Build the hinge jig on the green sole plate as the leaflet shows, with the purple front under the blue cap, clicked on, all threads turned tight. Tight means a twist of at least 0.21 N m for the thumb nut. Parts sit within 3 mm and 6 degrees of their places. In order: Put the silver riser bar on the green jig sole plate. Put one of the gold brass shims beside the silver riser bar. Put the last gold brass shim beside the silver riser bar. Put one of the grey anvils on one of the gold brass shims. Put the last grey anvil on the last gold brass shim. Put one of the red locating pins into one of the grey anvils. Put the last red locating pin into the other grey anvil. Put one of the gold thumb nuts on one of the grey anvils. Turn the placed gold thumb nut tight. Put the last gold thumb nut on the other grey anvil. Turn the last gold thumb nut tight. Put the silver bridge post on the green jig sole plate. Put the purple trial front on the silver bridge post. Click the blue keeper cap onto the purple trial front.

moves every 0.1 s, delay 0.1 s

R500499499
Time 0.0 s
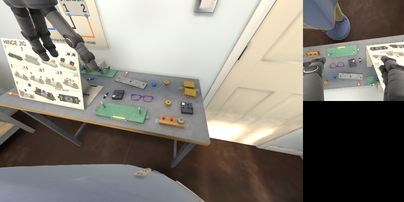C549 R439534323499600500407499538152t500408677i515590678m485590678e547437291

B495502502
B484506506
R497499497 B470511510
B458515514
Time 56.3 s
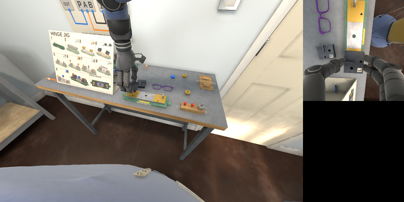C549 R474584352500600499472499404049t500465676i515537678m485537678e569456312

R500501499
R500502499
R499503499
R499504499
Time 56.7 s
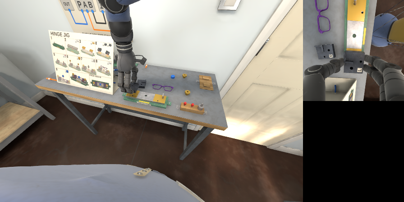C549 R474586352499600499473499404049t500465676i515537678m485537678e570457313

hold
hold
hold
R500503499
R500509500
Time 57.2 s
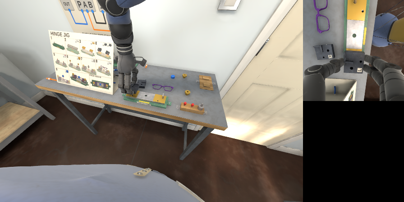C549 R474587352499600499473499404049t500465676i515537678m485537678e570458313

R499511500
R499510500
R499508499501500500500
R499506499
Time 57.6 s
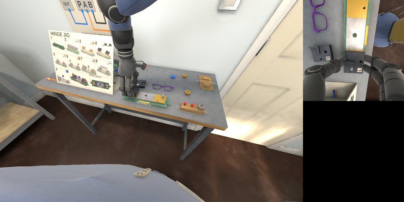C549 R474592353499600499473499404049t500465676i515537678m485537678e570461316

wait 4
R500500499t500523493i500480495m500480495
Rt500508498i500493499m500493499
Rt500499500i500501500m500501500
Rt500498500i500502500m500502500
Rt500497500i500503500m500503500
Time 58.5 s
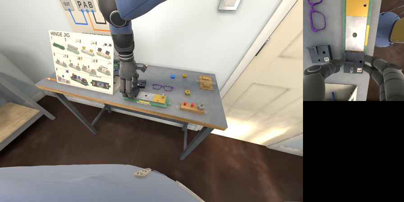C549 R474594353498600500473499404052t500463676i515538678m485538678e570462317

Rt500497500i500504500m500504500
Rt500493500i500506500m500506500
Ri500504500m500504500
Rm500502500
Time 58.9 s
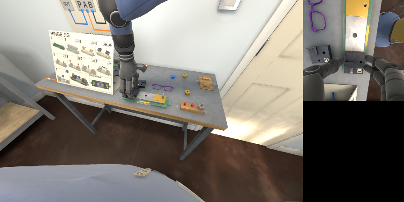C549 R474595353498600500473499404062t500458676i515543678m485543678e570462317

hold
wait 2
R499491500t500497500i500503500m500503500e501495495
R499481500e502490491
R500472501e503487488
